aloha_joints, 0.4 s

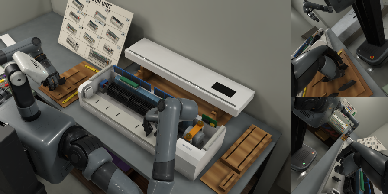R joints -24 70 59 130 135 -102 -45, 309 -342 226, 2 7 -100, 11 99 8, 15, tips 16 31 123, 25 63 125, 6 62 124, -13 40 67. L joints 15 85 -14 103 130 -87 -87, 436 352 54, -1 -12 -99, 24 96 -12, 21, tips 17 -28 124, 25 -65 125, 6 -66 124, -13 -40 67. Torso joints 552. Base. Camera -378 -718 1165, 62 37 -69, 51 -86 0
[0.258, 1.490, -0.253, 1.792, 2.262, -1.513, -1.517, 0.21, 0.017, -0.028, 0.124, 0.025, -0.065, 0.125, 0.006, -0.066, 0.124, -0.013, -0.040, 0.067, -0.411, 1.216, 1.026, 2.269, 2.355, -1.775, -0.794, 0.15, 0.016, 0.031, 0.123, 0.025, 0.063, 0.125, 0.006, 0.062, 0.124, -0.013, 0.040, 0.067, 0.552, 0.000, 0.000, 0.000]

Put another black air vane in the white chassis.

[0.258, 1.490, -0.253, 1.792, 2.262, -1.513, -1.517, 0.08, 0.017, -0.036, 0.124, 0.024, -0.057, 0.125, 0.006, -0.059, 0.124, -0.013, -0.040, 0.067, -0.411, 1.216, 1.026, 2.269, 2.355, -1.775, -0.794, 0.16, 0.016, 0.030, 0.124, 0.024, 0.063, 0.125, 0.006, 0.063, 0.124, -0.013, 0.040, 0.067, 0.552, 0.000, 0.000, 0.000]
